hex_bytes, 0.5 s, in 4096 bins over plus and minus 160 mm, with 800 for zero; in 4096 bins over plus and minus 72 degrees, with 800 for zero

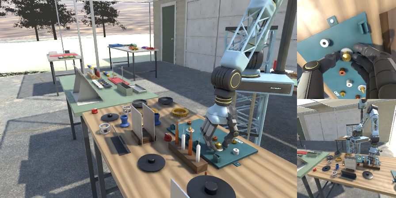R 281 460 731, -1 100 0, -100 -1 -4, 33, tips 0 -29 176, 30 27 178, 0 27 178, -30 26 178. Base. Camera 1362, -1 33 94, 100 3 0

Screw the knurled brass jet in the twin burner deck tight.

8057FD7FE8008011B4C89800800800800800800800800800800800800800800800
